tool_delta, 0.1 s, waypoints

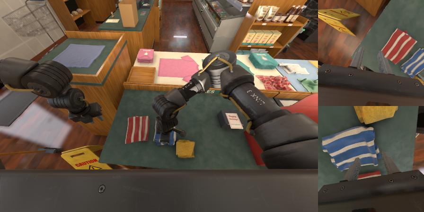R 34 612 216, 0 100 3, -11 3 -99, 56. L -318 482 257, -5 99 14, 94 0 34, 36. Base. Head 0 54. Camera 1502, 0 81 58, 100 0 0

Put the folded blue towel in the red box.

R502501512501500500499 L500499500499499500500 B500500500 E500500
